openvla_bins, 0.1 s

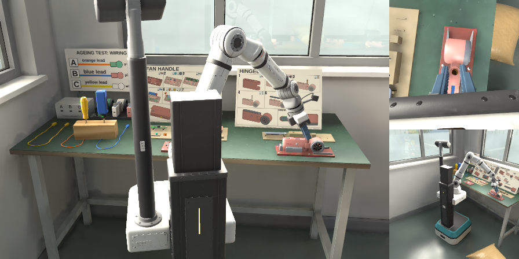R 468 24 1534, 45 81 37, 8 37 -92, 20. Base. Camera 682, -1 -93 -37

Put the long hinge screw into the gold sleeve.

129 119 130 128 128 128 59 128 128 128
